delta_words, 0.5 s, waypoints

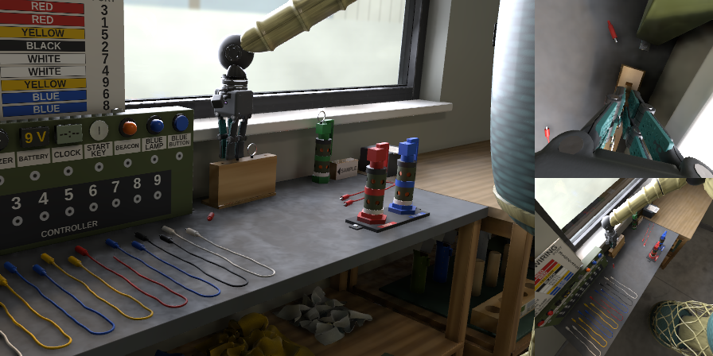R -72 292 1403, 0 100 0, -73 0 69, 9. Base. Camera 423, 1 24 97, 100 -5 0

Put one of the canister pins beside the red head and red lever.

R up 1 close 9 B500500500
